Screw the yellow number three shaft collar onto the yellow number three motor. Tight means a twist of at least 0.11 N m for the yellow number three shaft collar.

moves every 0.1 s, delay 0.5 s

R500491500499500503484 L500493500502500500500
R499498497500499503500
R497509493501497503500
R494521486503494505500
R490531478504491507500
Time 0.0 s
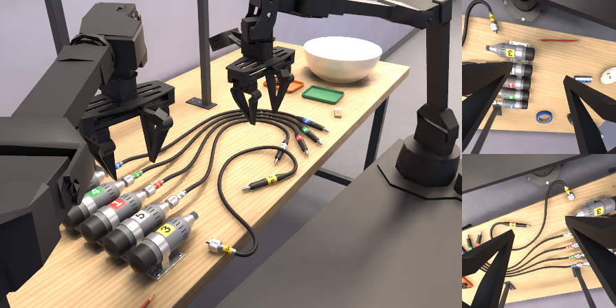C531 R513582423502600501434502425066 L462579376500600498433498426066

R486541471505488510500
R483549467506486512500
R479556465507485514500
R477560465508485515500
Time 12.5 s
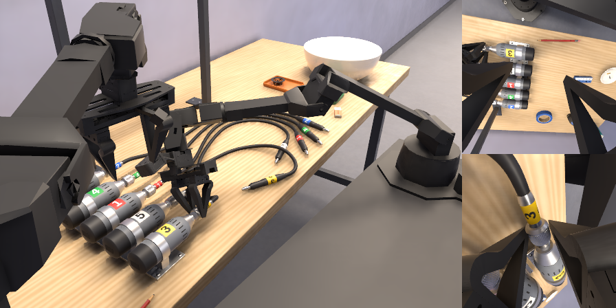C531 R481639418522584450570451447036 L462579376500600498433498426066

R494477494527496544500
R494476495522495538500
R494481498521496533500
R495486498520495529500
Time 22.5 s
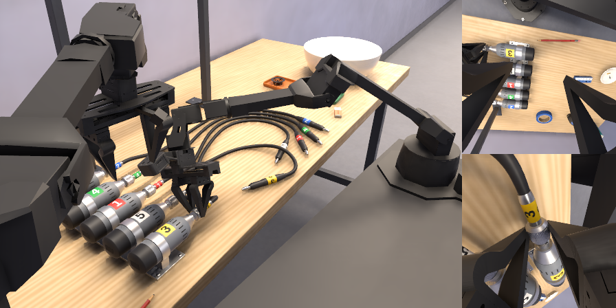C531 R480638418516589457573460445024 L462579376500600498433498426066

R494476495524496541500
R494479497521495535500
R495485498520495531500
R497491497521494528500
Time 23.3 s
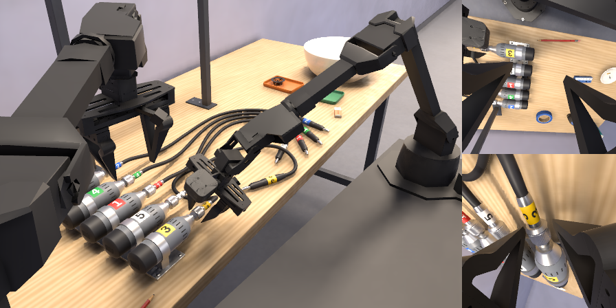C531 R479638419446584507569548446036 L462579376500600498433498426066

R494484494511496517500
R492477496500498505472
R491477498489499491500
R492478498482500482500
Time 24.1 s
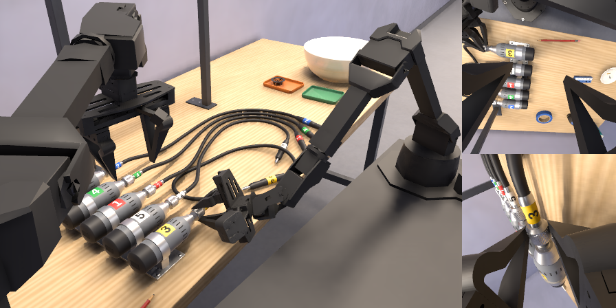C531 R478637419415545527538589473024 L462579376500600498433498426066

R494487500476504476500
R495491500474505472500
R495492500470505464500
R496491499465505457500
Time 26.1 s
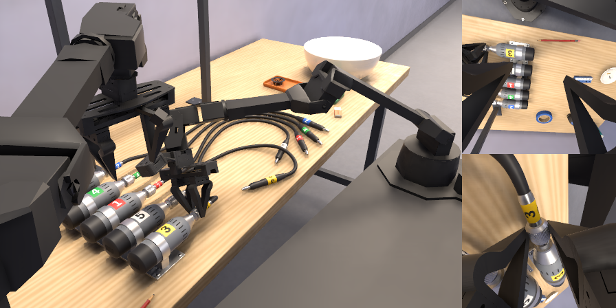C531 R480638418519587454572456446029 L462579376500600498433498426066

R494477494526496544500
R494477495522495538500
R495481498520495533500
R496487499520495529500
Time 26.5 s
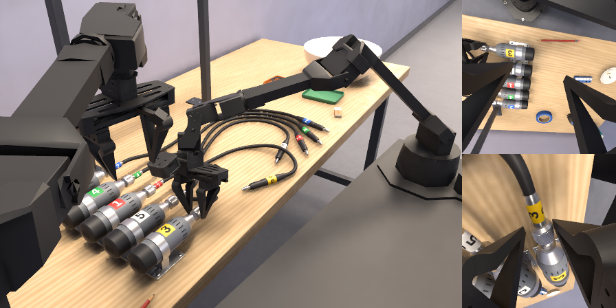C531 R479639419493596474580490440036 L462579376500600498433498426066

R497491497521494528500
R497490496523494529500
R497491495524494529500
R497491494522495527500
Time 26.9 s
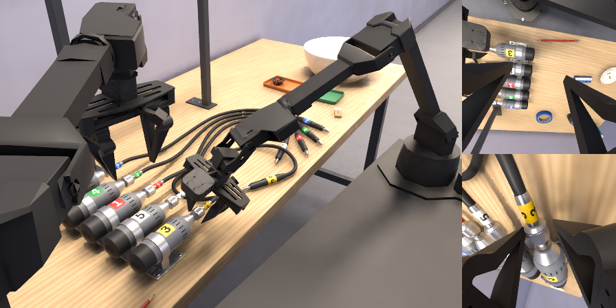C531 R479638418450587505571544445036 L462579376500600498433498426066

R496486494516496522491
R493479496505497511500
R491476497494498498473
R492478498486499486500
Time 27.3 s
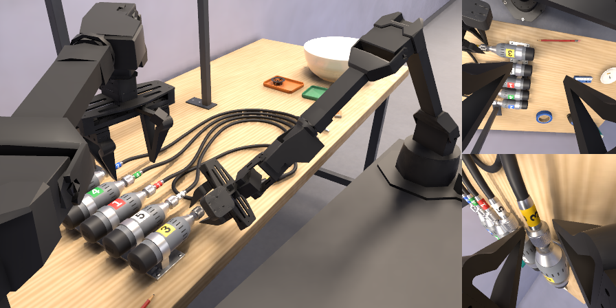C531 R478638420427566520553573457036 L462579376500600498433498426066

R492477499480500480500
R492477499477501478500
R491476499476502479500
R492480499476503478500
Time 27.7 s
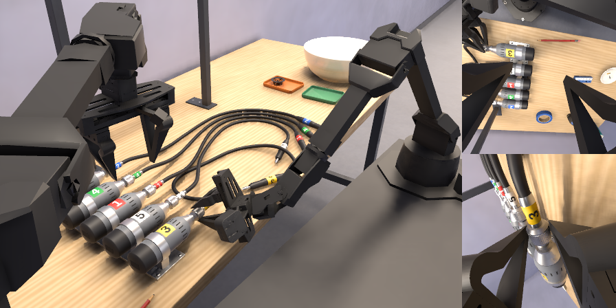C531 R478636419414543528536589473027 L462579376500600498433498426066

R493484500476504477500
R494489501476504475500
R495491502472505469500
R496491501467505460500
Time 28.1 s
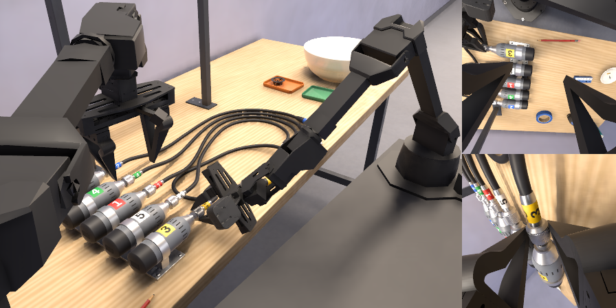C531 R478637419427565520556575464024 L462579376500600498433498426066

R497490500463505456500
R497489500463505456500
R497488500468504463500
R497487501476503472500
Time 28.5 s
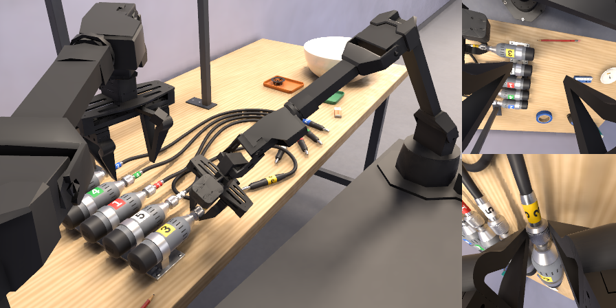C531 R479638419450586505574546452024 L462579376500600498433498426066

R496485500486501486505
R496481499496500501500
R495479499507499516512
R494479499516499529500
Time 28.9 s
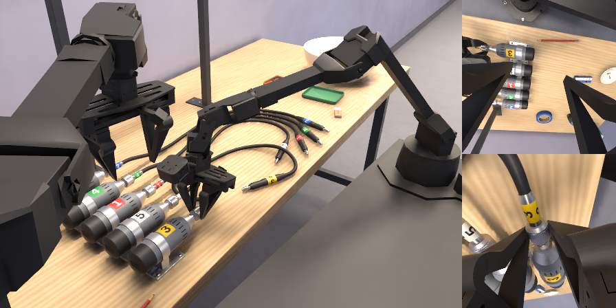C531 R480638418494596474581490442024 L462579376500600498433498426066

R492475496525498541500
R493475494531498550500
R493477494532498552500
R494477494528497547500
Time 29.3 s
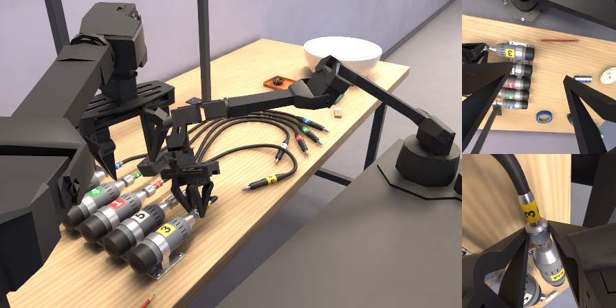C531 R480638418516588456573459445024 L462579376500600498433498426066

R494476495524495540500
R495478497521495535500
R495484498521495531500
R497490497521494529500
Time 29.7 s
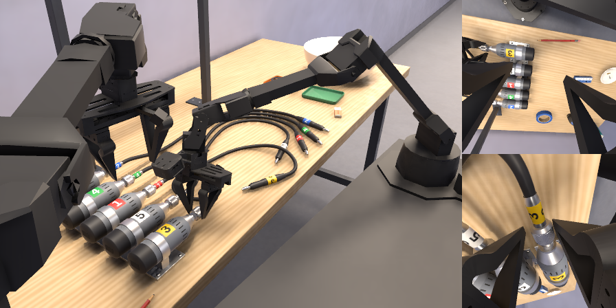C531 R479639419486597479580498440036 L462579376500600498433498426066

R496490495522494529500
R496491495524494530500
R497492495523495528500
R497490494520495525491
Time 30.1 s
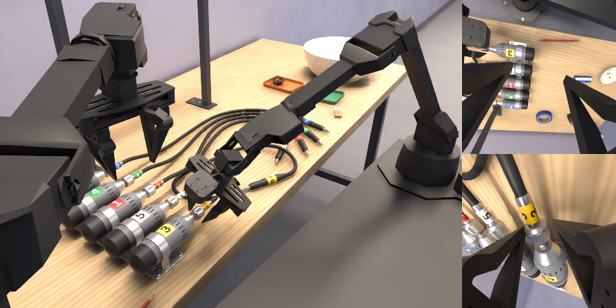C531 R479638419447584507569548446036 L462579376500600498433498426066

R494482494510496515500
R492475497498498503469
R492477498488499490500
R492477498481500482500
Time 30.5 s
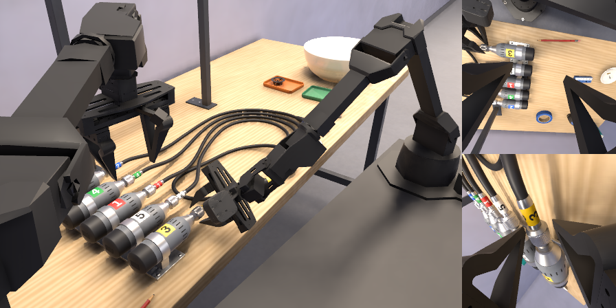C531 R478638419424561523550577460036 L462579376500600498433498426066

R492477498478500479500
R491476498477501479500
R492478499476502479500
R492483499476503477500
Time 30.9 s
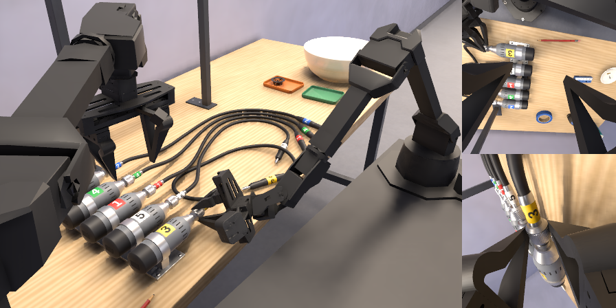C531 R478637419414544528537589474024 L462579376500600498433498426066

R493488500476504476500
R494491501474505472500
R495492501469505464500
R496491500464505457500
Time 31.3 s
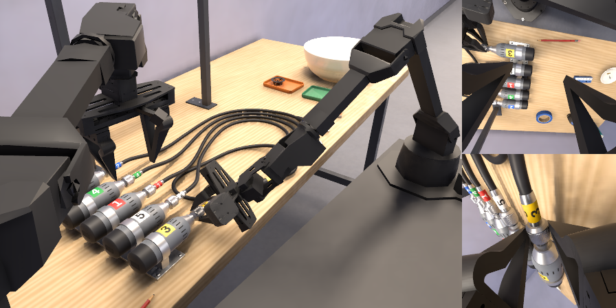C531 R478637419430569518559571462024 L462579376500600498433498426066

R497490499463505455500
R497489499465504459500
R497488500473503469500
R496488501481501479500
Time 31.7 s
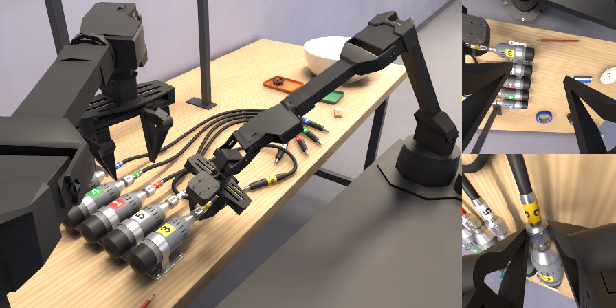C531 R479638418454589502576541450024 L462579376500600498433498426066

R496488502489501490500
hold
hold
hold
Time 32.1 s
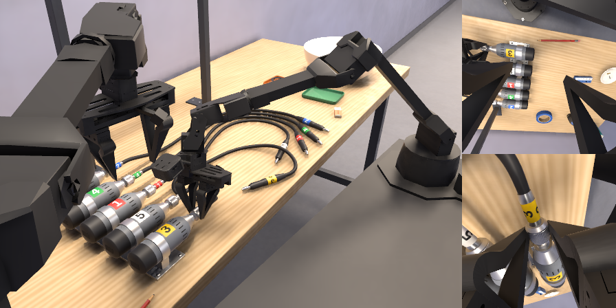C531 R480638418501595469579481442024 L462579376500600498433498426066

R495483501502500507512
R495479500506499514500
R494479500514498525500
R493474496521498537500
